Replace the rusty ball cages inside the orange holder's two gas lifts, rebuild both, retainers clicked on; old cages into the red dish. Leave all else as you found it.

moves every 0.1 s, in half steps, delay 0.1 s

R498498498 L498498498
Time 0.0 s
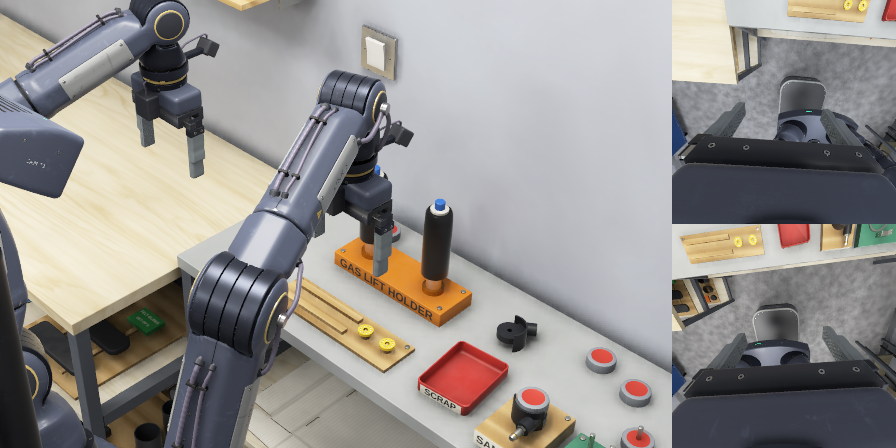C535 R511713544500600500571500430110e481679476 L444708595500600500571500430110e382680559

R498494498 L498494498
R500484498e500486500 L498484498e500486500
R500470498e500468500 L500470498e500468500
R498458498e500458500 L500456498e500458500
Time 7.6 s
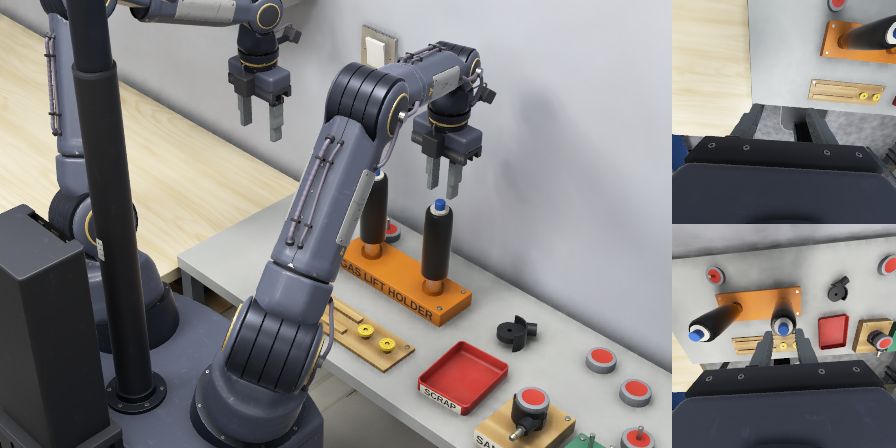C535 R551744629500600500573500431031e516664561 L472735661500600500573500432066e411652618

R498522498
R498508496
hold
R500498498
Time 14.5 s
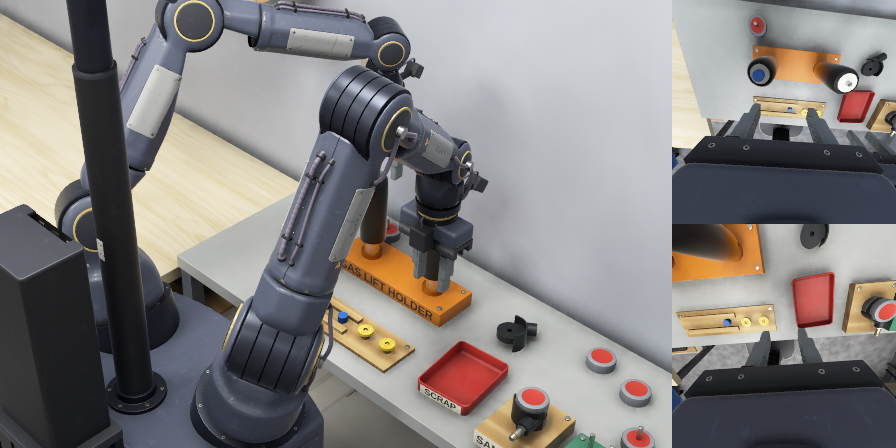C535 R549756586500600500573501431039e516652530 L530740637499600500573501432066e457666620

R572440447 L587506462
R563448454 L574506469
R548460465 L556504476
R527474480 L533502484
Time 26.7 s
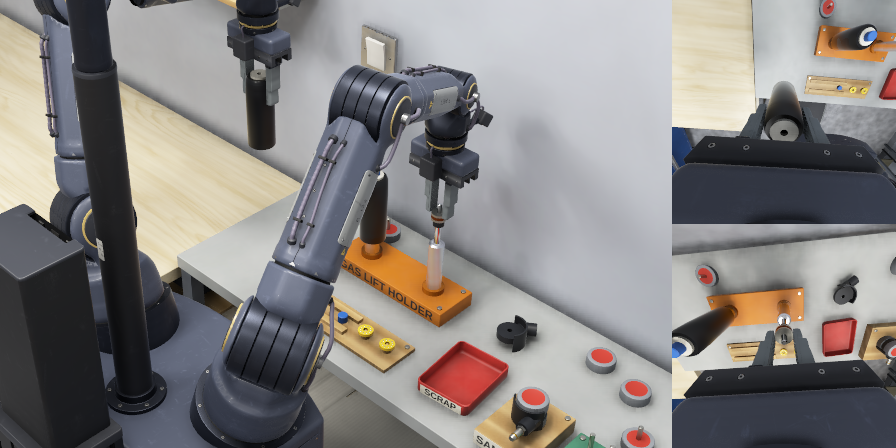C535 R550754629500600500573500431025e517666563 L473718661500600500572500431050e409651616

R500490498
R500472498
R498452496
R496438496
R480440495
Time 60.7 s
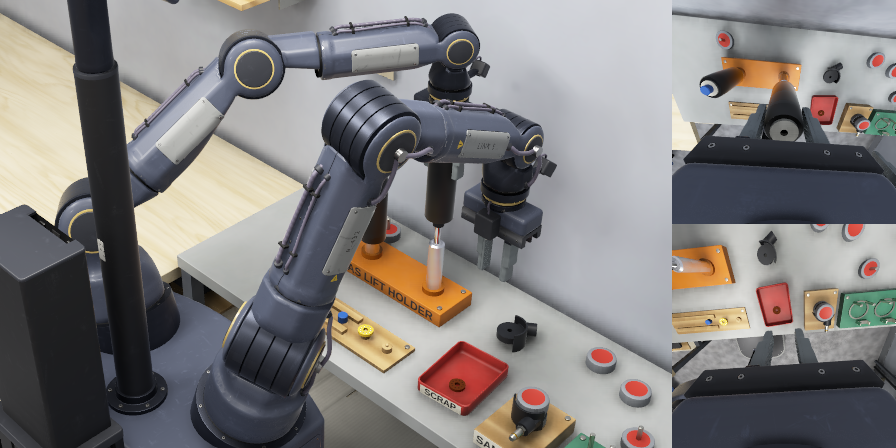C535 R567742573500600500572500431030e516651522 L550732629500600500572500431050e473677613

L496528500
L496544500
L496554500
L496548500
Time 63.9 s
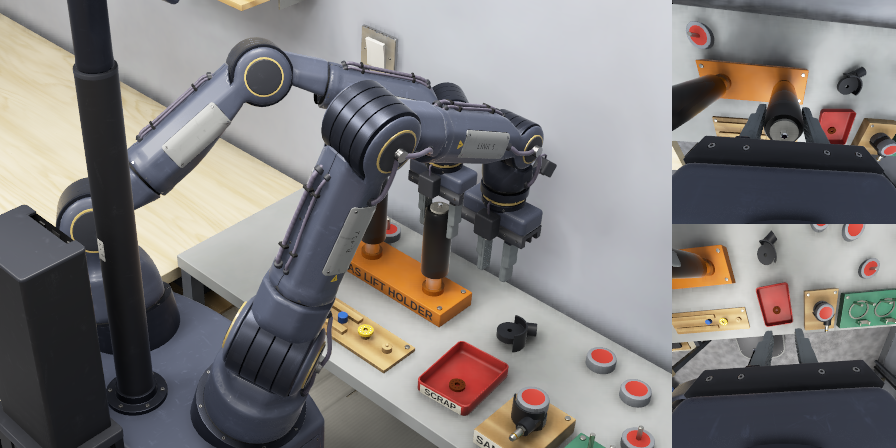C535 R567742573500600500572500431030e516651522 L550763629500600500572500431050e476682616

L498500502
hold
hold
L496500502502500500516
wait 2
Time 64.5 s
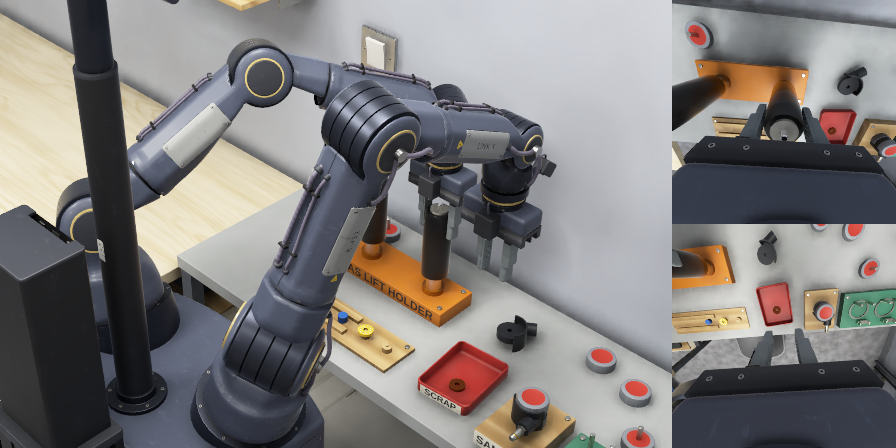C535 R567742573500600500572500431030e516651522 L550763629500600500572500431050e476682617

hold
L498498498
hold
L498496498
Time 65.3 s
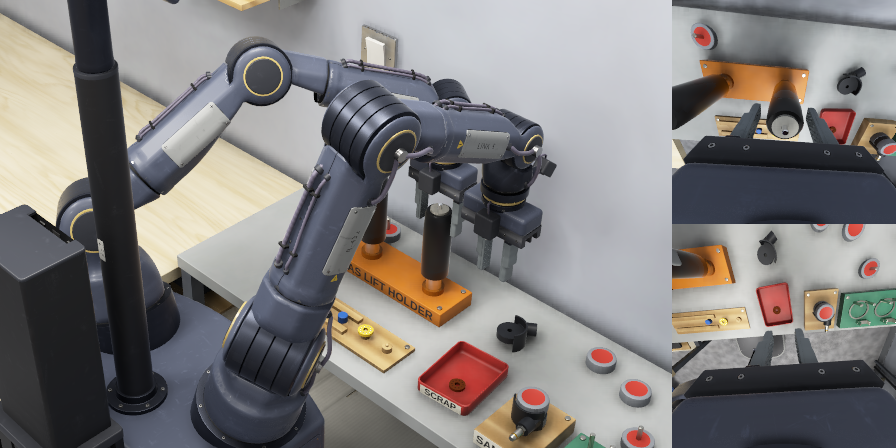C535 R567742573500600500572500431030e516651522 L550757629499600501572501431066e475680615

R485506507 L490408501
R471514518 L480414507
R450528533 L455442519
R435538544 L430470529
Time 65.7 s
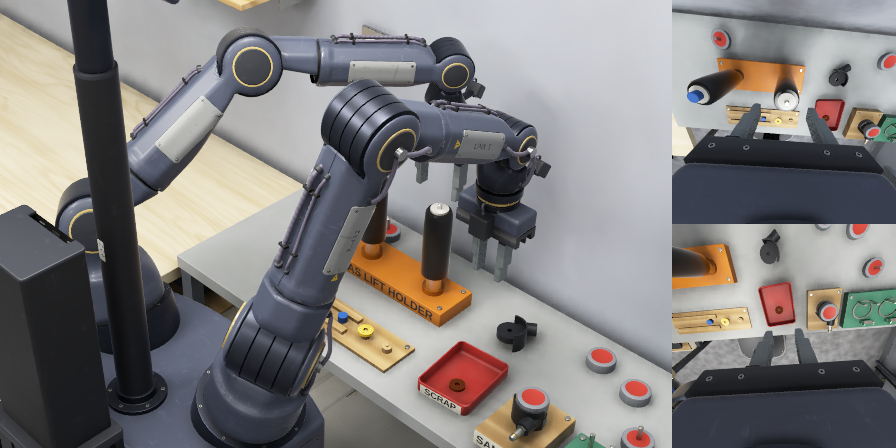C535 R563745576500600500572500431030e516651524 L548738630500600501572500431066e469673615

R425544549 L409488538
R422546551 L403494540
R422548551 L401494540
R422546551 L401494540
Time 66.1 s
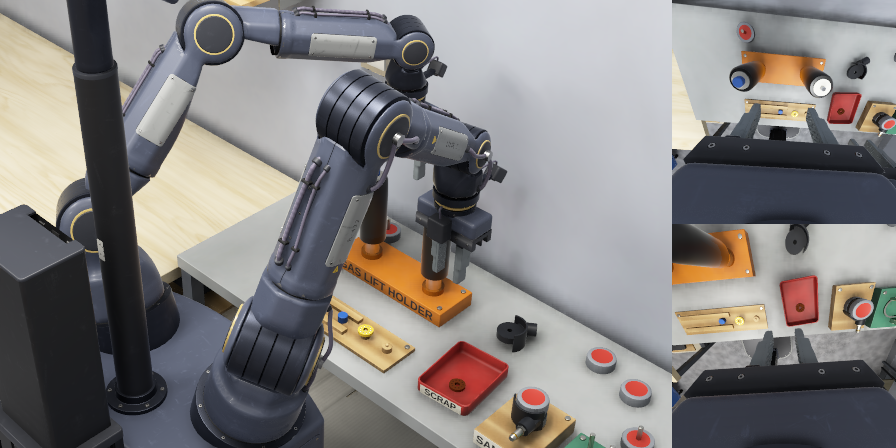C535 R549754586500600500572500431030e514651530 L531736637500600501572501431066e456664618

R420546553e478508563 L399496539
R422546553 L401496540
R424548551 L403496540
R425548549 L403496540
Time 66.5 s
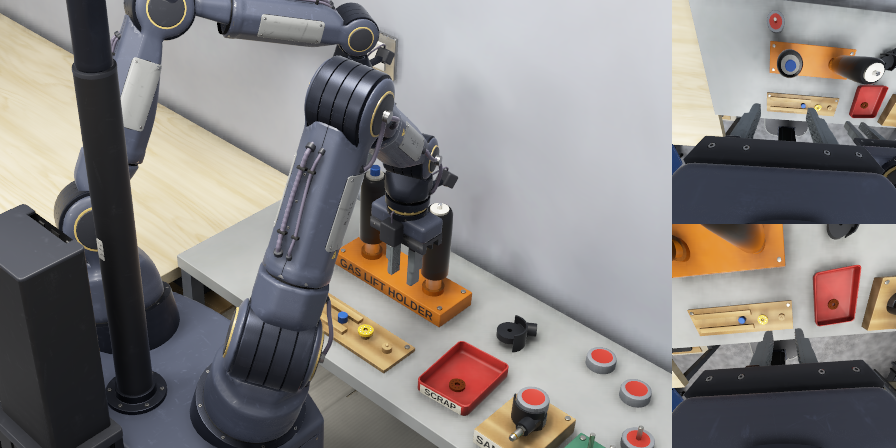C535 R530766599500600500572500431030e508654547 L507735647500600501572500431066e433656621

R425550549 L401494540500500500500
R429552547 L401494538
R441562538 L405496538
R456572529 L411496536
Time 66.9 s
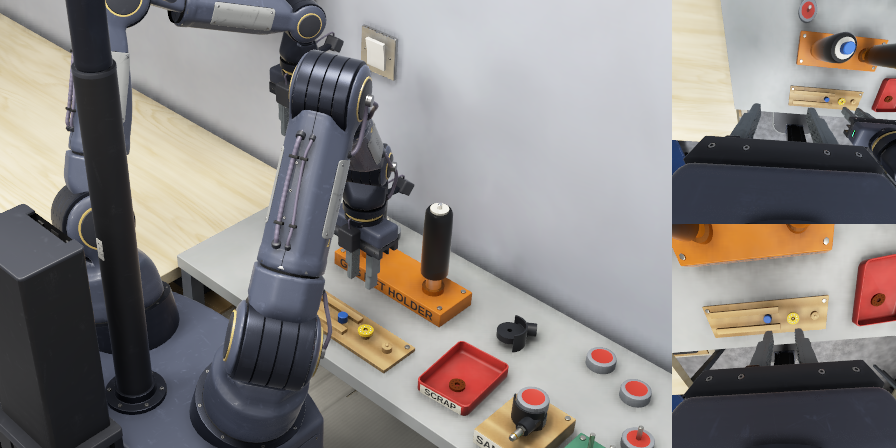C535 R514777610500600500572500431030e502660562 L485735656501600500572500431066e418652619

R477564515 L432496526
R492544503 L455496515
R500520498 L480498505
L494498500
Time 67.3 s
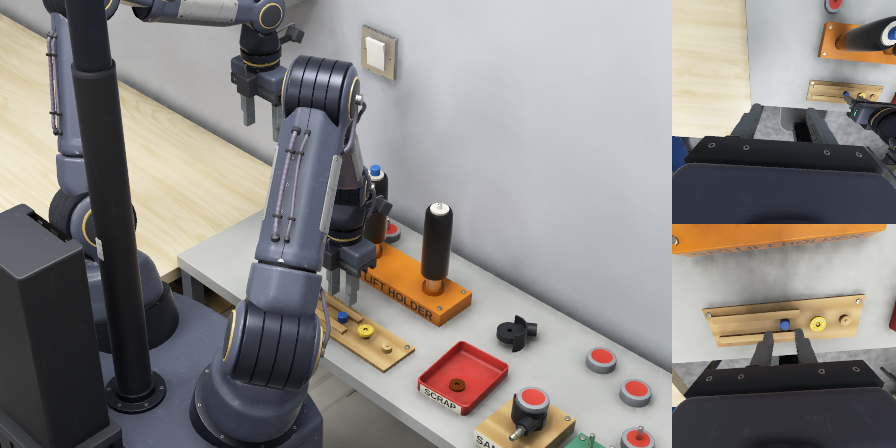C535 R510789613500600500572500431030e501666570 L473734661501600500572500431066e411652618

hold
R500498498
hold
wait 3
R502500496 L502498494
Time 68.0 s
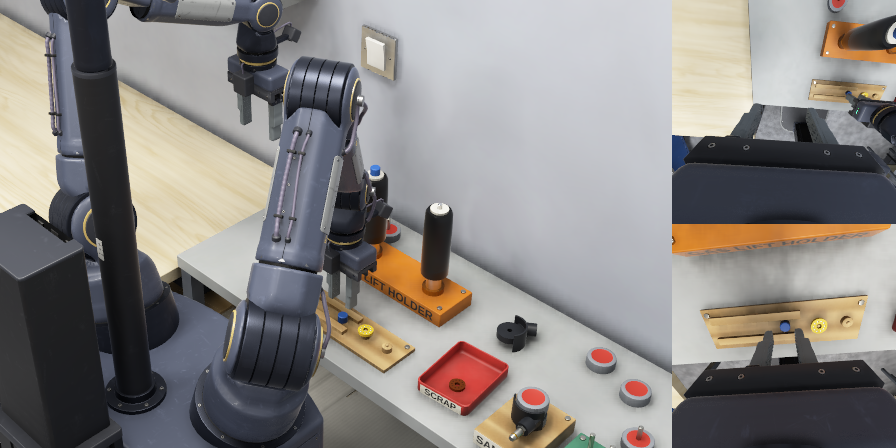C535 R510790613500600500572500431030e501666570 L472734662500600500572500431066e411652618

L504500494
hold
R500498498
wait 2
R500508498
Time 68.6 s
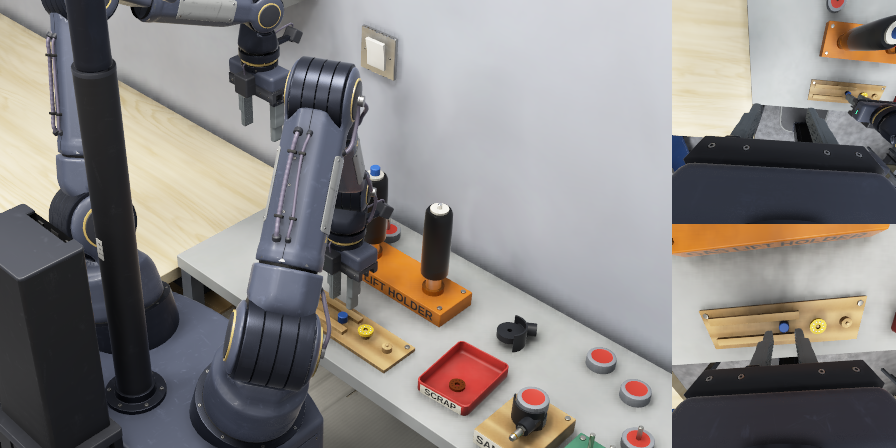C535 R510790612500600500572500431030e502666570 L473735661500600500572500431066e412652618

R500522498
R500534498
R500542498
R500536498
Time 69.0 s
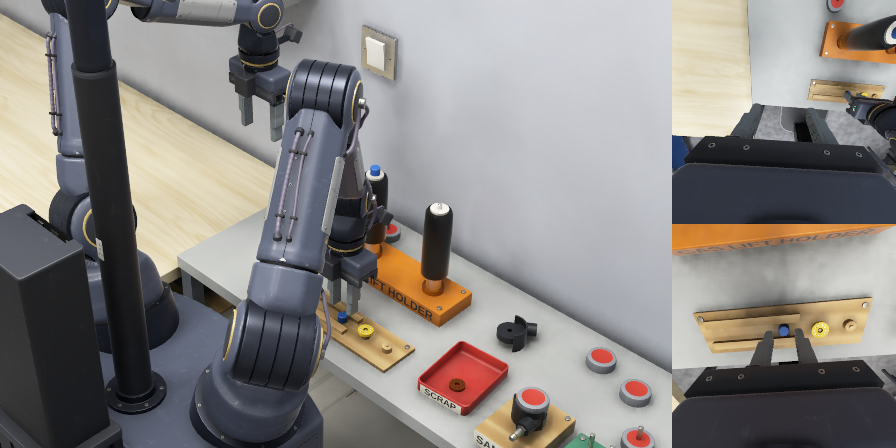C535 R510796612500600500572500431030e502670574 L473735661500600500572500431066e412652618

R500522498
R500510498
hold
hold
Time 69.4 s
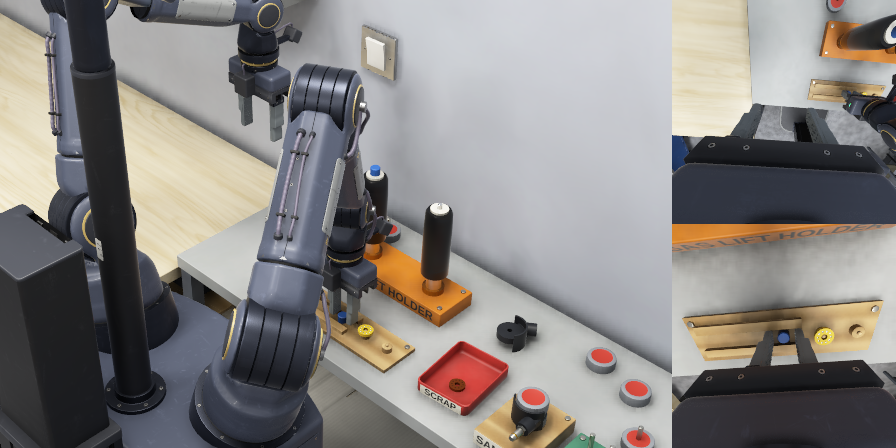C535 R510799612500600500572500431030e503671576 L473734661500600500572500431066e412652618

L500498498
hold
R500504498
R500498498
R498496498
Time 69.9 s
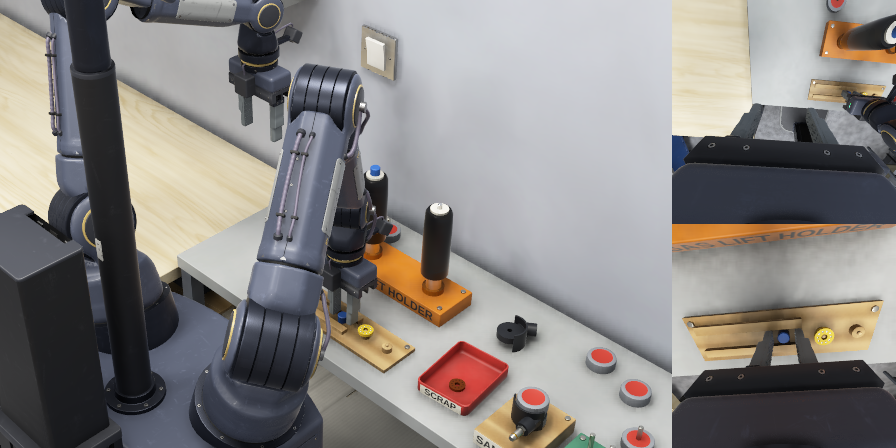C535 R510799612500600500572500431030e503671575 L473735661500600500572500431066e412652618

R496498496
R496504494
R498510496
R500508498
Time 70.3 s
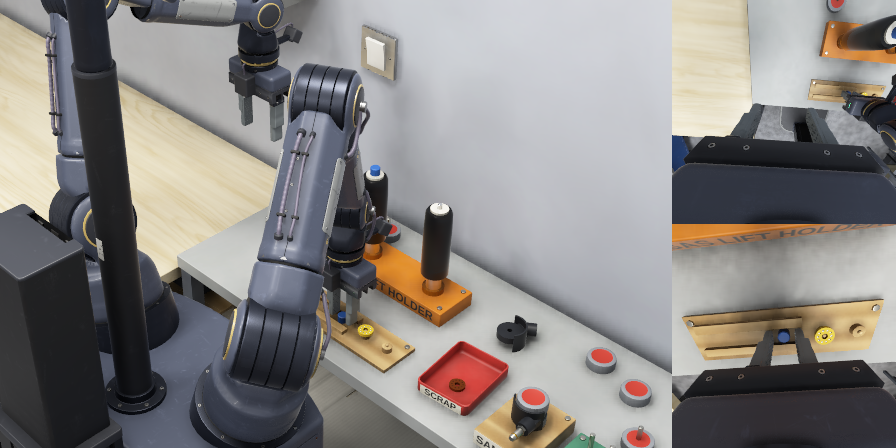C535 R510800612500600500572500431030e503672576 L473734661500600500572500431066e411652618

hold
hold
R498498498500500500469
hold
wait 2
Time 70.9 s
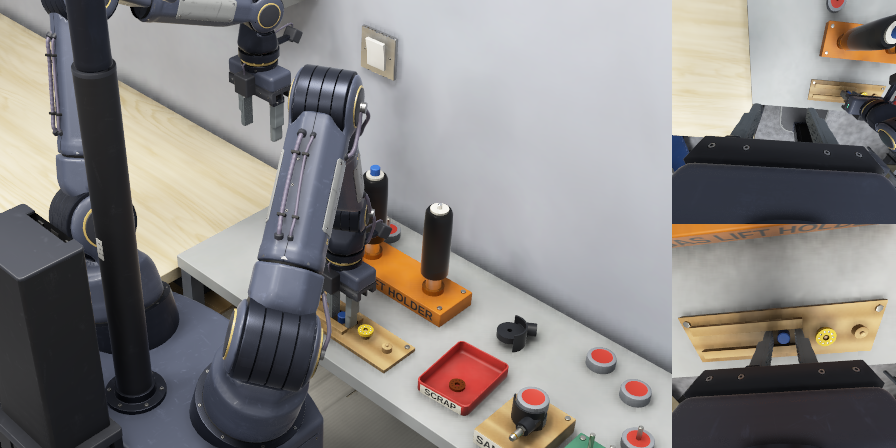C535 R510800612500600500572500431028e503672576 L473734661500600500572500431066e411652618

hold
hold
R500498498
R500486498
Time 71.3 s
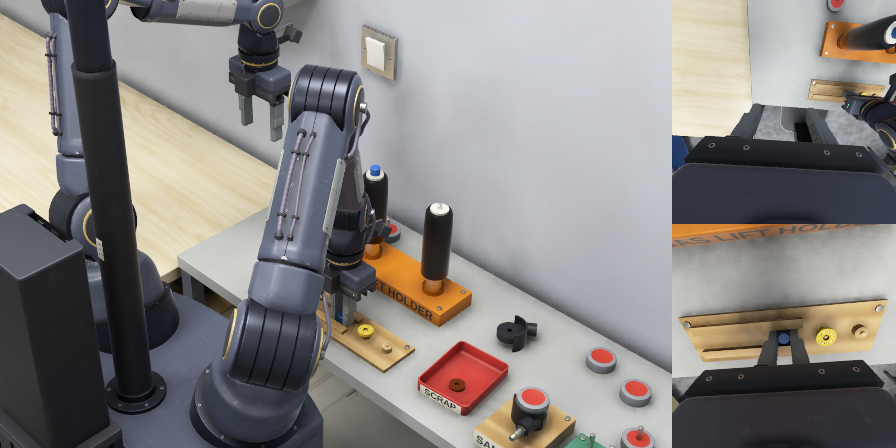C535 R510800612500600500572500431017e503672576 L473734661500600500572500431066e411652618

R500466498
R500436498
R500412496
R500398496
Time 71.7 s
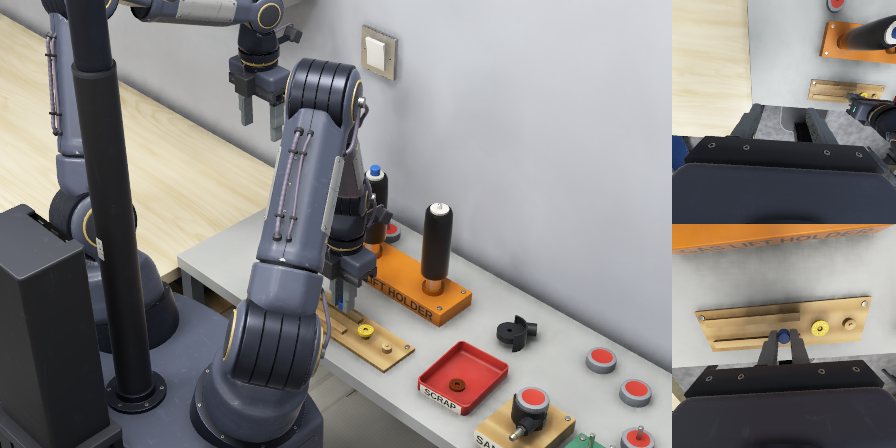C535 R510790612500600500572500431017e502667571 L473734661500600500572500431066e411652618

R500394496
R502394500
R506394502
R518394505
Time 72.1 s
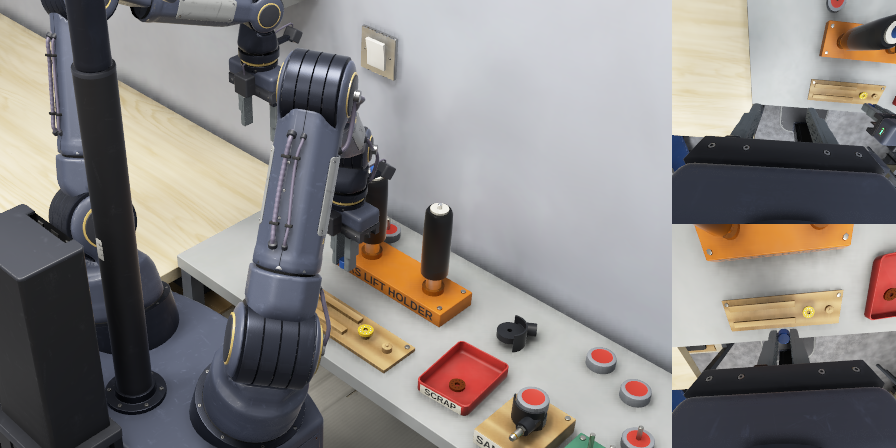C535 R511764612500600500572500431017e500655553 L473734661500600500572500431066e411652618

R530400508
R549412517
R567422524
R580444529
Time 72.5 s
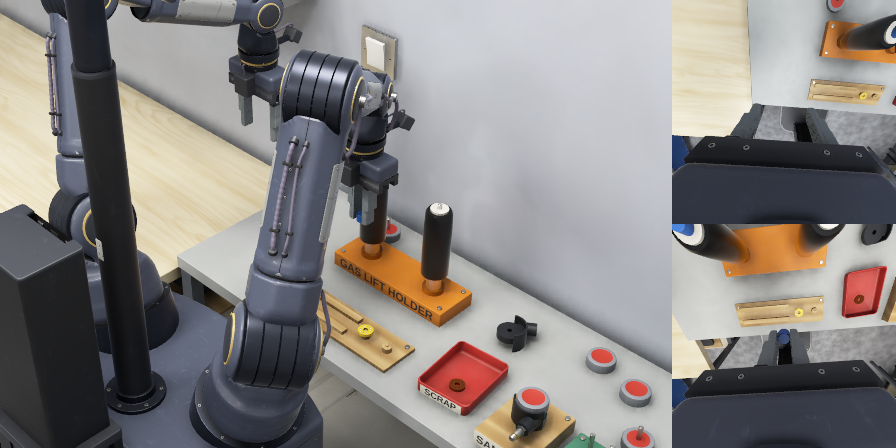C535 R519746616500600500572500431017e502652547 L473734661500600500572500431066e412652618

R590460534
R594478536
R596490536
R582508532
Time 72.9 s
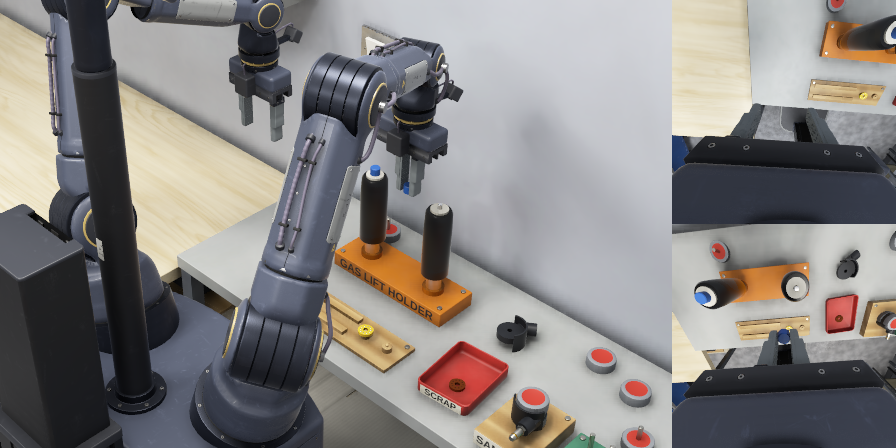C535 R539738624500600500572500431017e509657553 L473734661500600500572500431066e411652618

R563524524
R535534512
R512536503
R500526498
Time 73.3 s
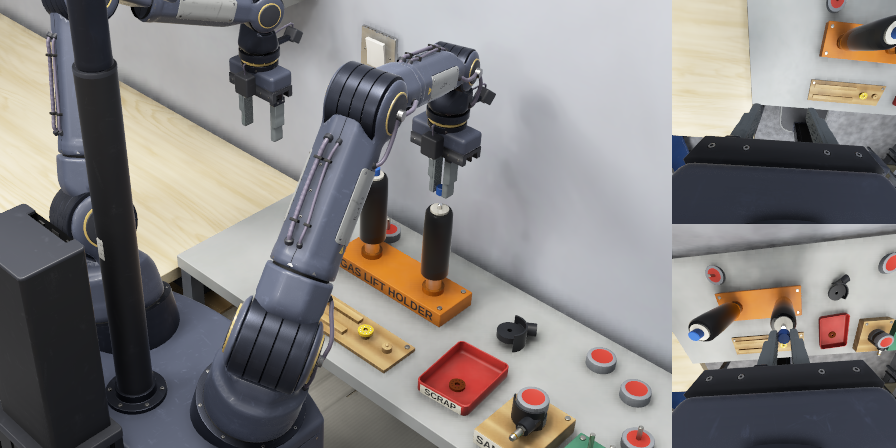C535 R550745628500600500572500431017e516664561 L473734661500600500572500431066e411652618

hold
hold
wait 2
R500502498
R500504498
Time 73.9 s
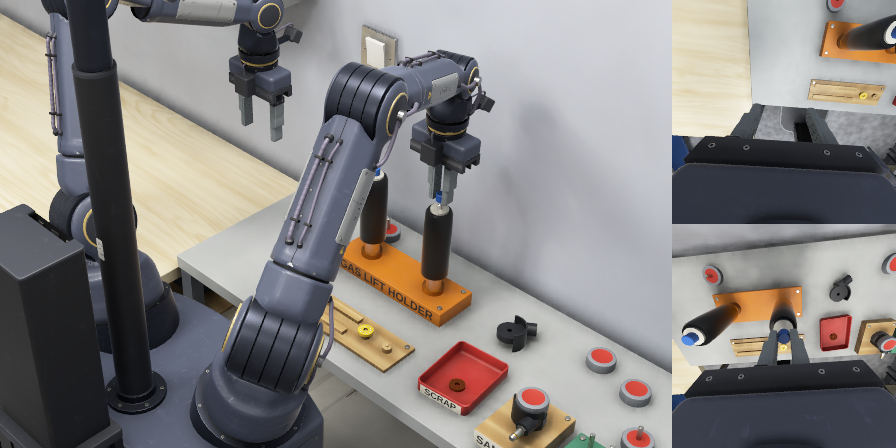C535 R550746628500600500572500431017e516664562 L473734661500600500572500431066e411652618

R498506498
R498506498
R498508498
R500508498e495504508
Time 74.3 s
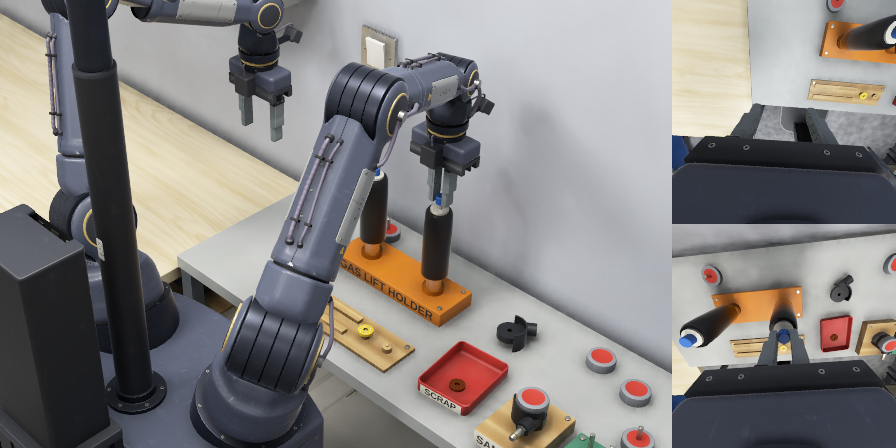C535 R550748628500600500572500431017e516665562 L473734661500600500572500431066e411652618

R500510498
R500512498
hold
R500494498
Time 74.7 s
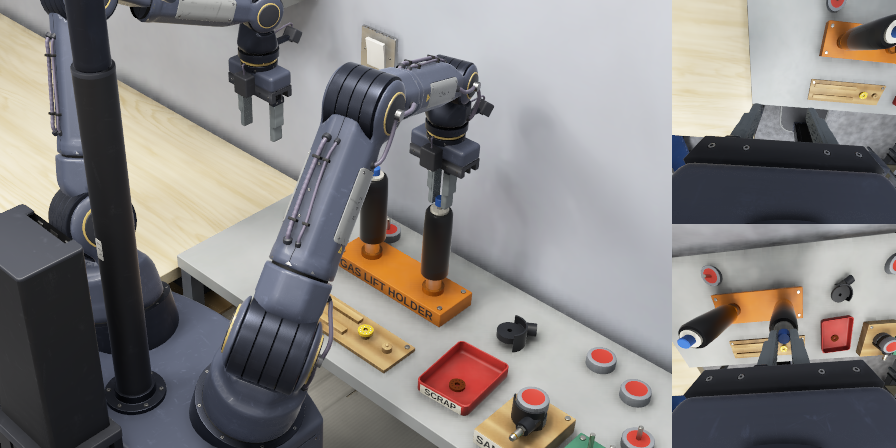C535 R550749628500600500572500431017e515665563 L472734661500600500572500431066e411652618

hold
hold
R500498498
hold
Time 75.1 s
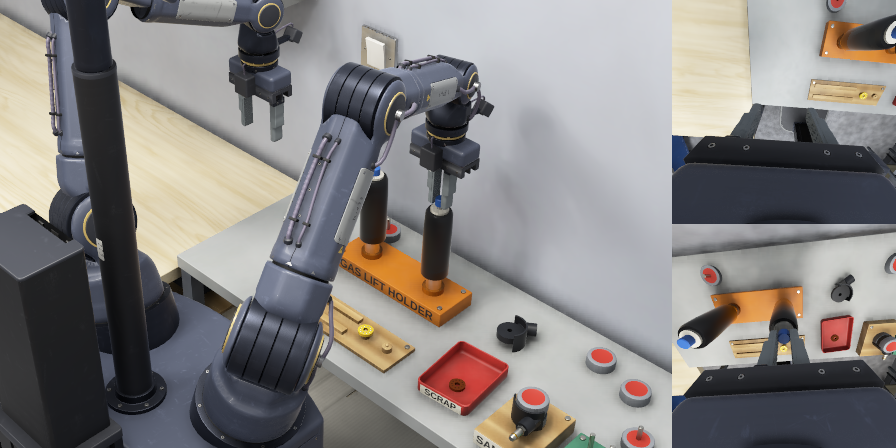C535 R550749628500600500572500431017e515665563 L473734661500600500572500431066e411652618

hold
R500500498
R500502498
R500506498
R500508498
R500506498
hold
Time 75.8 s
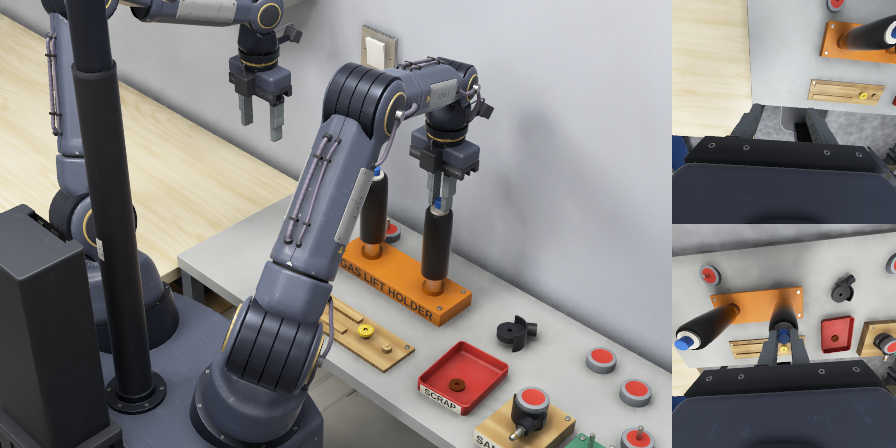C535 R550750628500600500572500431017e515665563 L473734661500600500572500431066e411652618

hold
R500500498500500500512
hold
hold
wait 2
